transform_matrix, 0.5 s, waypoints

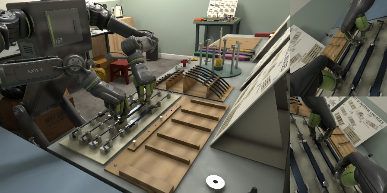R 476 -140 41, 4 3 -100, 86 50 5, 4, tips 15 37 125, 24 56 126, 6 57 126, -11 42 56, -22 42 51. L 475 9 40, 4 -2 -100, -87 50 -5, 4, tips 15 -36 125, 24 -54 125, 6 -57 126, -10 -42 56, -22 -42 50. Base. Camera 934 -618 420, -52 74 -43, 83 56 -6
right matrix: -0.500 0.865 0.037 0.476 0.866 0.500 0.030 -0.140 0.008 0.047 -0.999 0.041; gripper: 0.004; thumb: 0.015 0.037 0.125; index: 0.024 0.056 0.126; middle: 0.006 0.057 0.126; ring: -0.011 0.042 0.056; little: -0.022 0.042 0.051
left matrix: -0.499 -0.866 0.040 0.475 -0.867 0.498 -0.024 0.009 0.000 -0.046 -0.999 0.040; gripper: 0.004; thumb: 0.015 -0.036 0.125; index: 0.024 -0.054 0.125; middle: 0.006 -0.057 0.126; ring: -0.010 -0.042 0.056; little: -0.022 -0.042 0.050
base: 0.000 0.000 0.000

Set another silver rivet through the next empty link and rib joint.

right matrix: -0.501 0.865 0.037 0.476 0.866 0.500 0.030 -0.140 0.008 0.047 -0.999 0.041; gripper: 0.016; thumb: 0.015 0.031 0.125; index: 0.024 0.062 0.126; middle: 0.006 0.063 0.126; ring: -0.010 0.040 0.062; little: -0.021 0.039 0.058
left matrix: -0.498 -0.866 0.039 0.475 -0.867 0.498 -0.022 0.009 -0.001 -0.045 -0.999 0.039; gripper: 0.013; thumb: 0.015 -0.032 0.125; index: 0.024 -0.060 0.125; middle: 0.006 -0.061 0.125; ring: -0.010 -0.042 0.057
